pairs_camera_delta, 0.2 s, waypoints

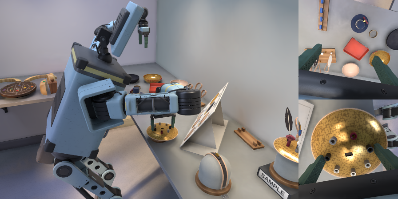R 75 153 1271, 0 90 43, -96 12 -25, 107. L -43 -390 1603, -1 90 44, -34 -41 84, 110. Base. Camera 774, 1 -90 -44

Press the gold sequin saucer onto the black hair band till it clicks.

R: position x=+0 y=+0 z=+1 rotation rx=-0.5 ry=+0.0 rz=+0.1 grip=-3 | L: position x=+1 y=-1 z=+0 rotation rx=+0.1 ry=-0.1 rz=+0.1 | base forward=+0 left=+1 turn_left=+0.0
